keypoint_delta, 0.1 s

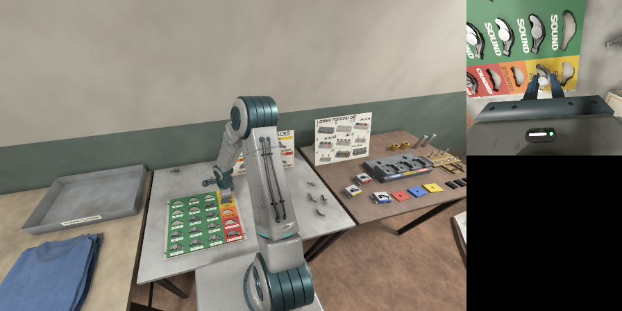R -42 745 470, 0 100 1, -22 -1 98, 23. Base. Camera 787, 0 68 73, 100 0 0

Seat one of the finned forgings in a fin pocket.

R500504500495500523505500477 B500500500
